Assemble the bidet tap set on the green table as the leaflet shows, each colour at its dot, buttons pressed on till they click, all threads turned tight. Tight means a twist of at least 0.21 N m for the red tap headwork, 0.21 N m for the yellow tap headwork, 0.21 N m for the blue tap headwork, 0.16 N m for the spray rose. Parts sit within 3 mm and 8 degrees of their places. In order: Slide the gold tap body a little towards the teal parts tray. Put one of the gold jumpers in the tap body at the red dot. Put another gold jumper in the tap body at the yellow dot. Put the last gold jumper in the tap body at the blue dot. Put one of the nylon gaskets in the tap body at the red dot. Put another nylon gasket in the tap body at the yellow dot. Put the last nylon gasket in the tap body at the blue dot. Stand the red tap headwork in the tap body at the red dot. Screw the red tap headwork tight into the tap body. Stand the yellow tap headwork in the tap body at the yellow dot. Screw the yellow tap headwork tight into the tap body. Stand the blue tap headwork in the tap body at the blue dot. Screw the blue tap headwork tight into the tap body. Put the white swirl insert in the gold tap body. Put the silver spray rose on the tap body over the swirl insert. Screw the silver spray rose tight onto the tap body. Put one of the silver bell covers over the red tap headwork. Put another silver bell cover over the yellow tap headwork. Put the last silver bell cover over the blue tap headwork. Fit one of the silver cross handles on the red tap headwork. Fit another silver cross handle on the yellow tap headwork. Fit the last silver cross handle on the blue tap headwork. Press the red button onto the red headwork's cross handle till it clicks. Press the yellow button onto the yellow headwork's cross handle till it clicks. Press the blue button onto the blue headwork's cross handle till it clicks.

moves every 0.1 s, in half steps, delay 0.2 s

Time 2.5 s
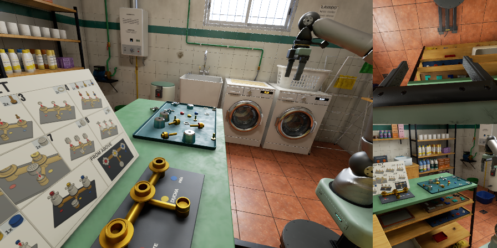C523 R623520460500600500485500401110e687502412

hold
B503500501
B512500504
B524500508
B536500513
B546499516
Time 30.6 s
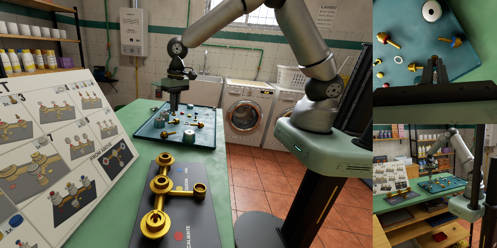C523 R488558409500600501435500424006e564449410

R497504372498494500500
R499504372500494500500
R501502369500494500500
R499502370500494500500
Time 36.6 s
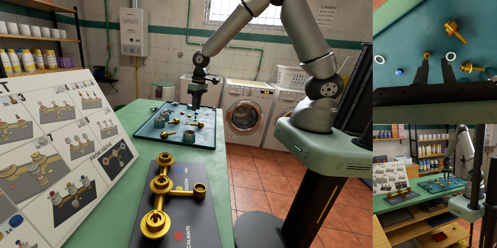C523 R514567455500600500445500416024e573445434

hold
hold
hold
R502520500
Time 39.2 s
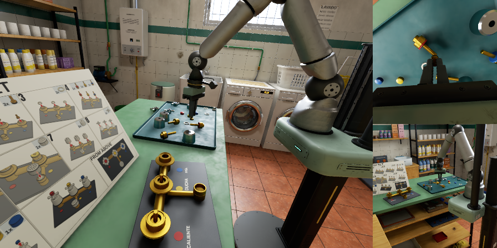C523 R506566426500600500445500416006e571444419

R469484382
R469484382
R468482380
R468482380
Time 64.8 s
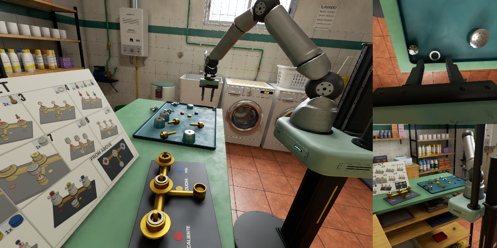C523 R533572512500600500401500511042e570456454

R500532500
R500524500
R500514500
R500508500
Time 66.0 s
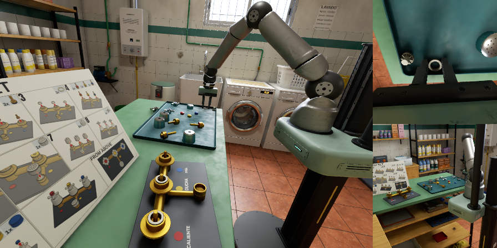C523 R533582512500600500401500511026e568460457

hold
hold
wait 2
R496472493500498500500
R493448477500494500500
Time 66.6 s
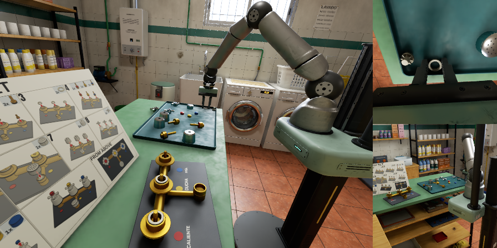C523 R533582512500600500401500511026e568460457

R484452438500488500500
R472470400500482500500
R464480379500480498500
R465482376500480498500
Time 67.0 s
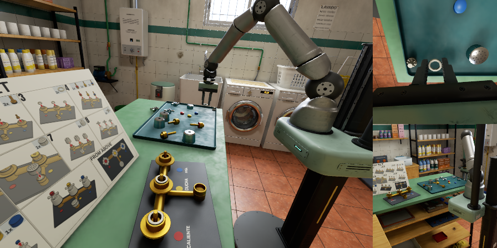C523 R529573498500600500400500502026e571452447

R466486378500478500500
R465486376500478500500
R465486374500478500500
R465486376500478500500
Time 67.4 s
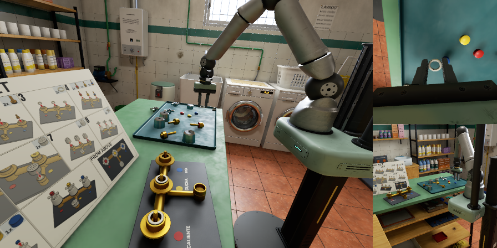C523 R523570475500600500401500488026e571447436

R466484378498478500500
R465486376498476498500
R463486377500476500500
R463486377500476500500
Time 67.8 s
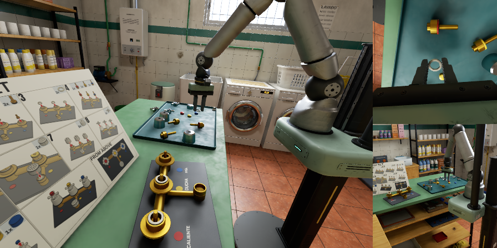C523 R515566447500600500404500471026e573443422

R466486378500476500500
R465486376498476500500
R465486376498476500500
R465486376500476500500
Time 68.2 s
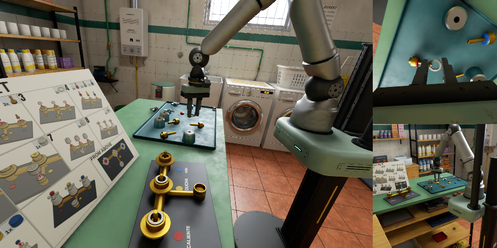C523 R508563420500600500411500454026e573442411

R465486376500476500500
R465486376500476500500
R466486378500476500500
R465486376498478500500
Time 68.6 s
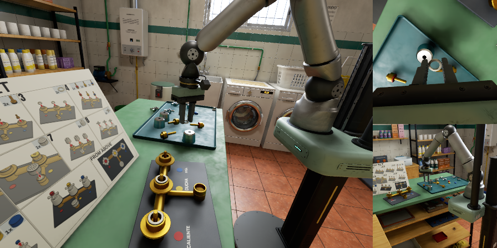C523 R500560392500600500421500438026e571445400

R465492376498478500500
R467502382500480500500
R472520401500480500500
R480534429498480500500
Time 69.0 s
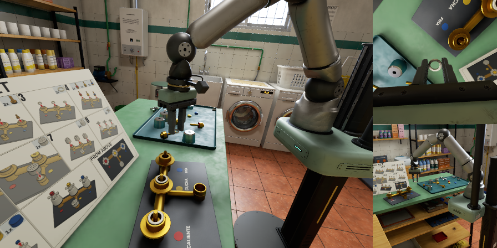C523 R492558362501600500434501425026e565453387

R488538462498480502500
R495536483498482502500
R499522496500490500500
hold
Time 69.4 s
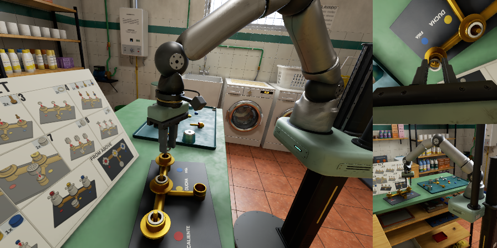C523 R489565351500600500445500416026e561459382

R500500500
hold
hold
R500504502
R498510502
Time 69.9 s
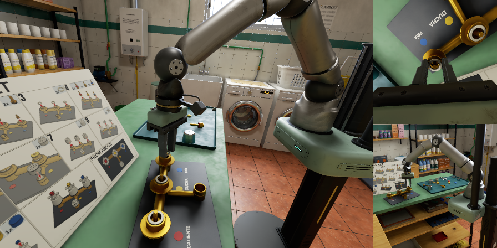C523 R489566351500600500447500415026e560461381

R498510502
R498508500
R500506500
R500506500
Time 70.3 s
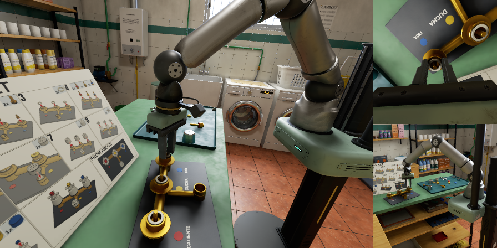C523 R488568351500600500447500415026e559462381

hold
hold
R500502500500498500514
hold
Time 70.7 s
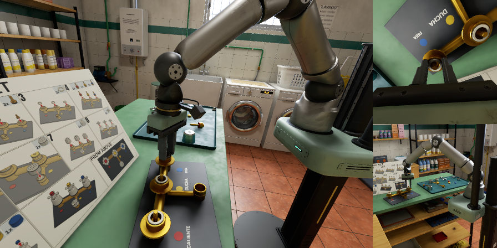C523 R488569351500600500447500415026e559462381

R500500500500500500500
hold
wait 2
R503470505501494494505
R508444521502488487500
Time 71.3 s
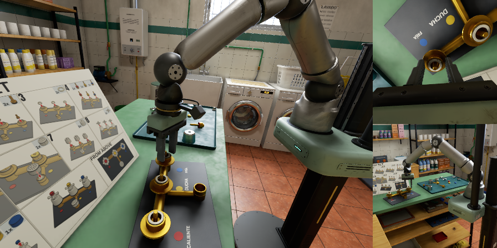C523 R488569351500600500448500415040e559462381

R520446559501482484500
R532464598502478479500
R538484619502476477500
R541504624501474475500
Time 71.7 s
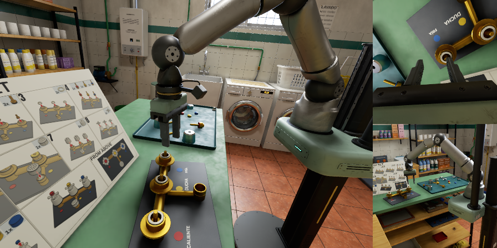C523 R492559360510599501458506410045e560459386

R541514626499474474500
R541514626499474472500
R541514626497474472500e484508562
R541514624497474472500
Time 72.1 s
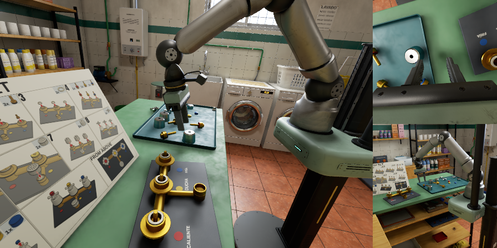C523 R500560388528596505478511403045e559455399

R541512626495476473500
R540514621493476473500
R535514605493478473500
R526514582493480475500
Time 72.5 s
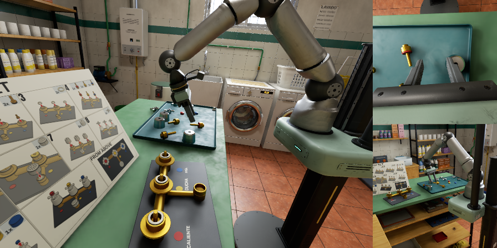C523 R509563416546589508499510400045e556457412

R519520553493480475500
R512520532491484477500
R507514513495490487500
hold
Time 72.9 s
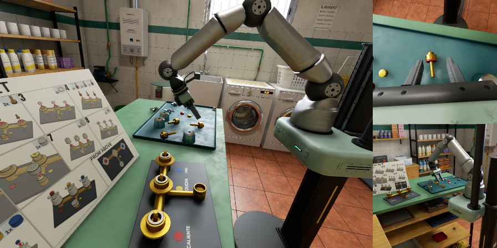C523 R515567432561579511516502401045e551464421

hold
hold
R505518507500498500500
R511538514
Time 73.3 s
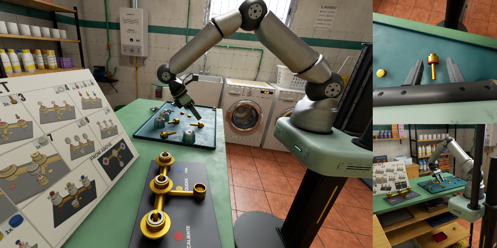C523 R515568433563577512519500402045e549467422

R514546511500498500500
R513542506
R511532502
R507522503
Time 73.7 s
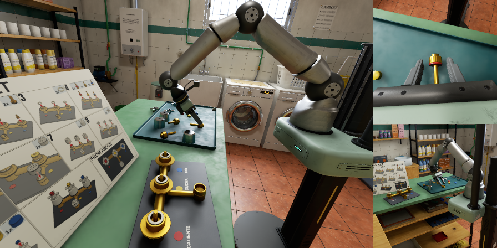C523 R518577435563577513520500402045e547470423

R504514501
R502508500
R502504500
hold
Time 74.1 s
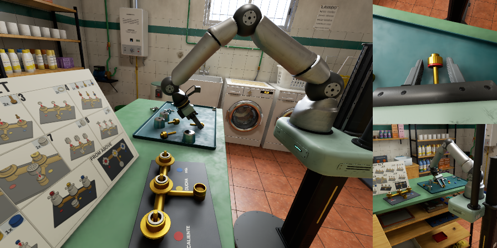C523 R519580435563577513520500402045e546471423

hold
R498500500500500500460
R500500500500500500460
R500500500500500500463
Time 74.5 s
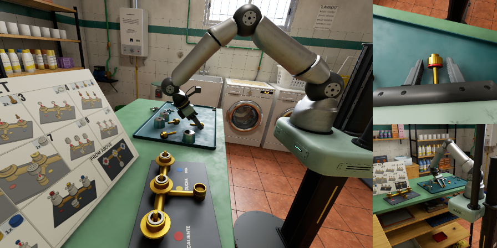C523 R519580435563577513520500402036e546471423

hold
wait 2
R498472492484490501500
R496444478467478500500
R490430447461474500500
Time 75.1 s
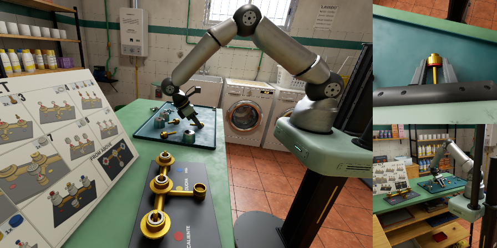C523 R519580435563577512522498402029e547470424

R481432416461472500500
R475448393462472501500
R473466383460472504500
R474482377456470505500
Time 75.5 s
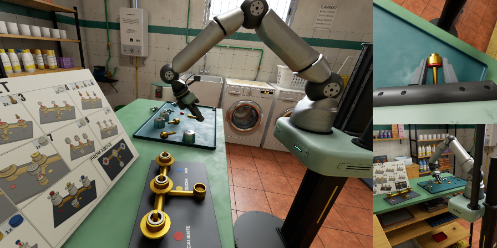C523 R516565421561579502541471413029e552463424

R473488375456470507500
R471490375457470509500
R471490373455468511500
R473492373453468511500
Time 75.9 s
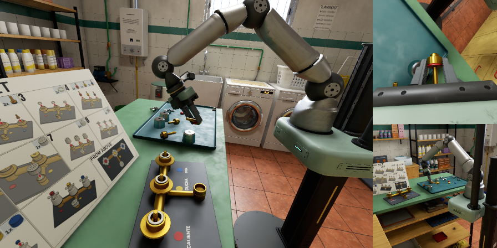C523 R510561394558581490560449439029e549466420

R471492373454468513500
R471492373454468515500
R471490373454468517500
R471490373457468519500
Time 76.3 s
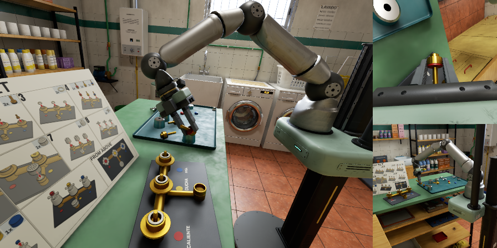C523 R505559369556580478575440471029e546472416

R471490375457470521500
R471492373457470521500
R471492373460472522500
R471492373462474522500
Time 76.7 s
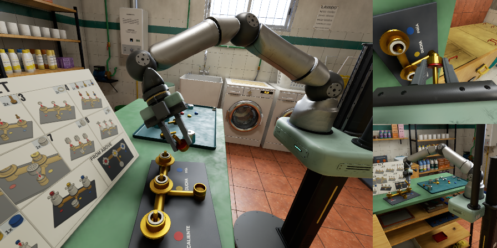C523 R498556338552578464585450515029e539485404

R472494377462474524500
R476508397464476523500
R482518420466476523500
R486526450466478525500
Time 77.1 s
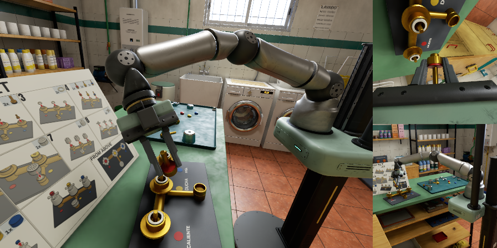C523 R492555311548574452585474545029e538500388

R493528473470480522500
R496518493482488514500
hold
hold
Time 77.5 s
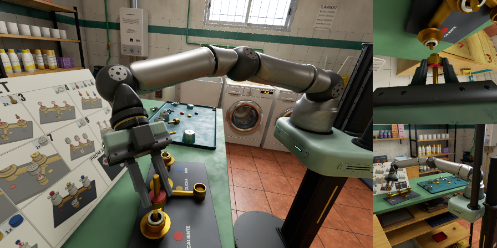C523 R490560301545569443578500562029e537506386

R498502502500500500500
hold
hold
R500502500500500502500
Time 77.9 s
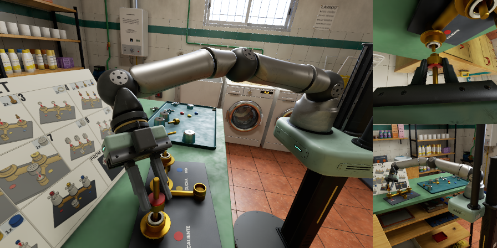C523 R490560301545569443578501562029e537507386

R498506500
R498510500500500502500
R500512500
R500510500
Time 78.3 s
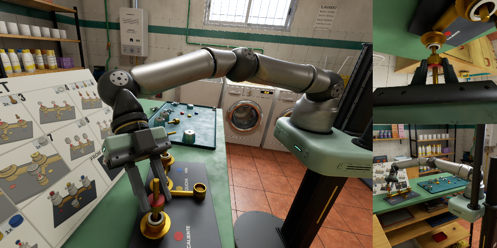C523 R489561301544569443578502562029e537507386

R500510500
R500512500
R500510500
R500510500
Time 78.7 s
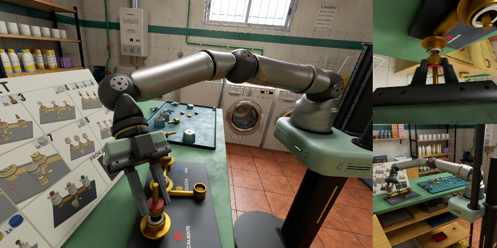C523 R490563301544570443578502562029e537508386

R500508500
hold
R498506502
hold
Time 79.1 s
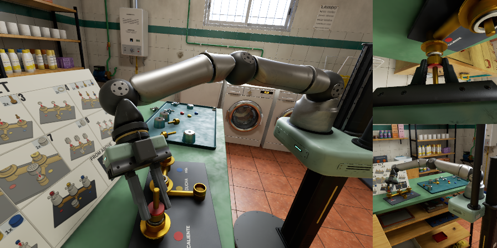C523 R490565301544569443578502562029e537509386

hold
R500500500500500500500
hold
hold
hold
R498500500500500500516
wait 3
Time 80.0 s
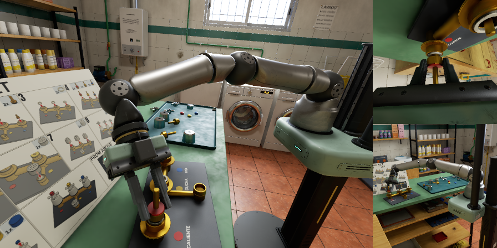C523 R489565301544569443578502562045e537509386

R502502500501496504500
R500506502507480527500
R498506502512460553500
R498504502516448560500
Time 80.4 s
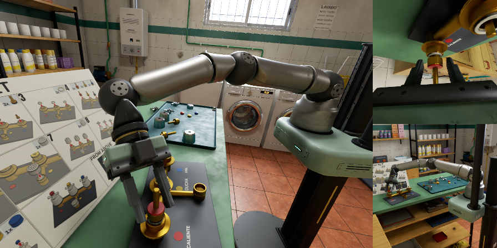C523 R490566301541574447573507568045e537507385

R496504503519444557500
R496504503525442552500
R498502502528440548500
R498502502530438541500
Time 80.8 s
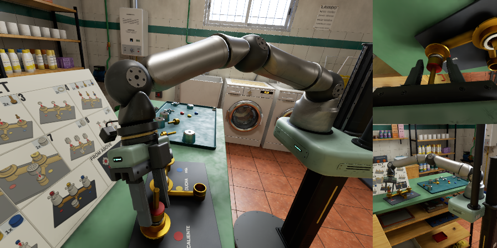C523 R489567302524592469538520590045e541498380

R496500503532440537500
R498500502523460524500
R500500500513480512460
R498502502505492503460
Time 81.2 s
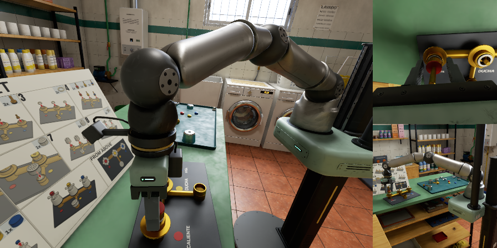C523 R489567302502600498488502599045e548491369

R500500500502498500460
R498500502500502500490
R498500502500502500490
R498500502500500500490
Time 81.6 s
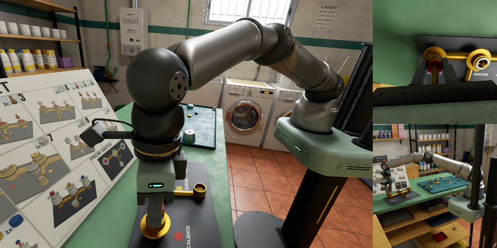C523 R489567302500600500484500599029e549492368

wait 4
R498500502500550500500
R498500502500600500500
R498500502500616500500
R498500502500618500500
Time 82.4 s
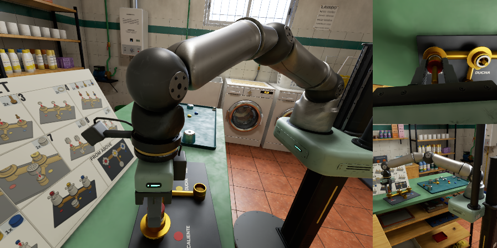C523 R489567302500600500499500600029e549491368

R498500502500618500500
R498500500500616500500
R498500500500616500500
R498500500500616500500
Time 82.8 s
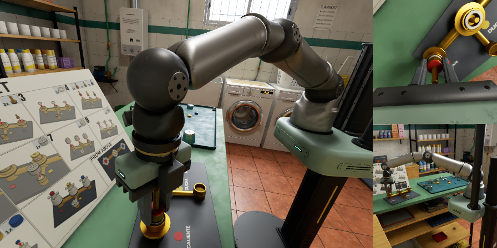C523 R489567302500600500583500555029e551489365

R498500500500618500500
R496500501500618500500
R496500501500618500500
R496500501500618500500
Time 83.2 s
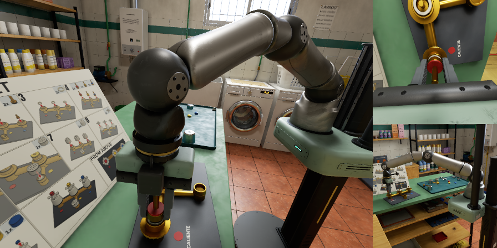C523 R489567302500600500596500471029e554488362

R496500501500616500500
R494500501500616500500
R494500501500618500500
R494500501500618502500
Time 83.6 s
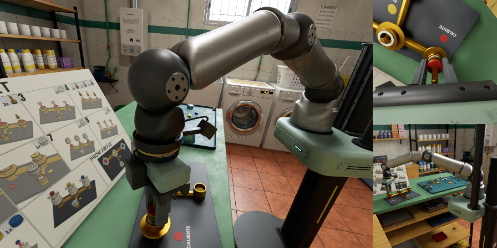C523 R489567302500600500549500413029e556487360

R494500501500618502500
R495500503500618502500
R495500503500616502500
R495500503502616500500
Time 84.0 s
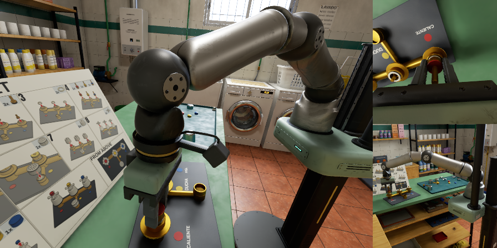C523 R489567302500600500463500407029e558488357

R495500505502618500500
R495500505502618502500
R497500505502618502500
R497500505500610500511
